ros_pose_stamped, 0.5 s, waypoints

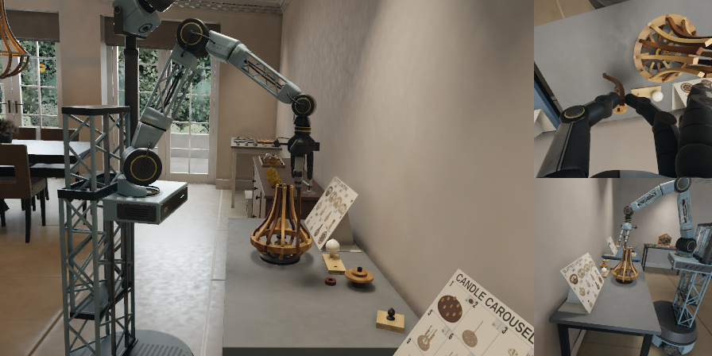R 644 31 364, 0 -1 -100, 8 100 -1, 6, tips 0 -17 176, 30 115 165, 0 12 178, -30 114 166. Base. Camera 655 -1475 674, -8 98 -20, 99 10 5
pose: {position: {x: 0.6440, y: 0.0314, z: 0.3641}, orientation: {x: 0.041, y: 0.999, z: -0.003, w: 0.001}}
gripper: {position: 0.0058}
thumb: {thumb_x: 0.0000, thumb_y: -0.0171, thumb_z: 0.1760}
index: {index_x: 0.0303, index_y: 0.1150, index_z: 0.1652}
middle: {middle_x: 0.0000, middle_y: 0.0120, middle_z: 0.1782}
ring: {ring_x: -0.0303, ring_y: 0.1143, ring_z: 0.1655}
base: {forward: 0.0000, left: 0.0000, turn_left: 0.000}

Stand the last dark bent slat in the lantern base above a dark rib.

pose: {position: {x: 0.6249, y: 0.1371, z: 0.3599}, orientation: {x: -0.260, y: 0.966, z: -0.001, w: 0.002}}
gripper: {position: 0.0000}
thumb: {thumb_x: 0.0000, thumb_y: -0.0146, thumb_z: 0.1754}
index: {index_x: 0.0303, index_y: 0.1190, index_z: 0.1618}
middle: {middle_x: 0.0000, middle_y: 0.0093, middle_z: 0.1771}
ring: {ring_x: -0.0303, ring_y: 0.1140, ring_z: 0.1657}
